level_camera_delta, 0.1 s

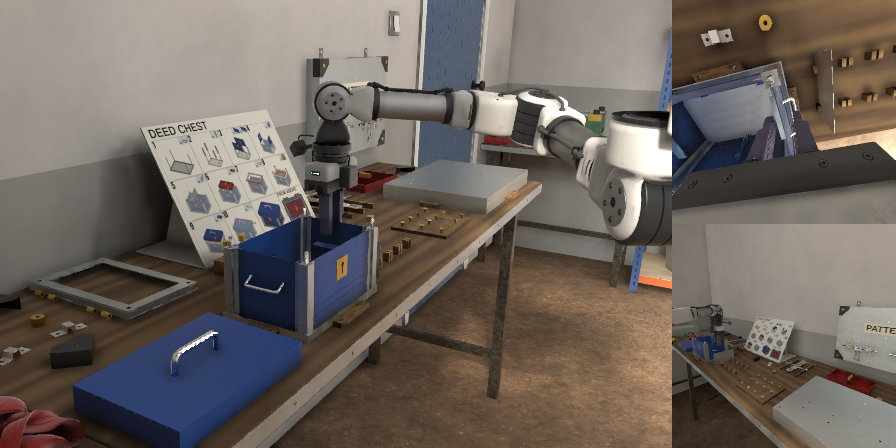R -1 331 1118, 1 100 0, 48 -1 88, 26. Base. Camera 445, 1 28 96, 100 -2 0

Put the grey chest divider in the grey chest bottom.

R500492500 B500500500
